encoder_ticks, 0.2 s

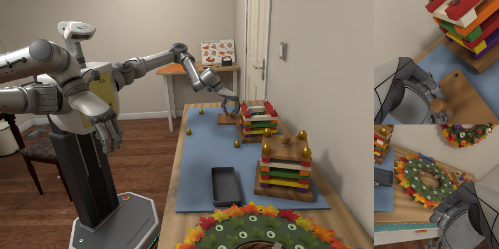R joints 94 95 -71 114 -96 76 -127, 544 -341 260, 0 0 -100, 98 -17 0, 30, tips 15 28 134, 25 73 135, 7 74 135, -11 74 132. L joints 65 88 -82 121 46 -58 86, 619 429 49, 0 0 -100, -94 -33 0, 19, tips 16 -34 133, 25 -67 135, 6 -70 135, -12 -63 131. Torso joints 648. Base. Camera 1020 -729 558, -46 78 -42, 88 47 -8
3116,3124,1237,3343,959,2911,606,30,15,28,134,25,73,135,7,74,135,-11,74,132,2790,3051,1111,3425,2571,1384,3023,19,16,-34,133,25,-67,135,6,-70,135,-12,-63,131,648,0,0,2048

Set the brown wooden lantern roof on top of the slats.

3115,3125,1237,3344,959,2911,606,30,15,28,134,25,73,135,7,74,135,-11,74,132,2815,3066,1126,3435,2612,1366,2999,4,17,-52,128,23,-55,132,6,-63,133,-12,-64,131,648,0,0,2048
